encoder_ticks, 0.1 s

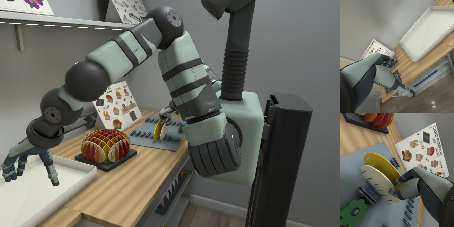R joints 129 33 -54 95 -48 6 -43, 414 -572 103, 0 -16 -99, 100 2 0, 4, tips 12 28 104, 13 51 105, 6 37 62, -8 34 55. L joints 154 -13 -58 122 -55 -10 -15, 439 349 298, 0 0 -100, -100 0 0, 81, tips 13 10 103, 18 -89 104, 3 -89 105, -11 -90 102. Torso joints 731. Base. Camera 49 712 607, 24 -92 -31, -96 -27 4
3518,2424,1428,3124,1500,2111,1560,4,12,28,104,13,51,105,6,37,62,-8,34,55,3801,1904,1393,3434,1424,1937,1882,81,13,10,103,18,-89,104,3,-89,105,-11,-90,102,731,0,0,2048

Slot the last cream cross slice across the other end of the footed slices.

3503,2427,1440,3123,1509,2127,1555,0,13,33,103,14,46,104,6,36,61,-8,34,55,3801,1904,1392,3434,1424,1937,1882,81,13,10,103,18,-89,104,3,-89,105,-11,-90,102,731,0,0,2048
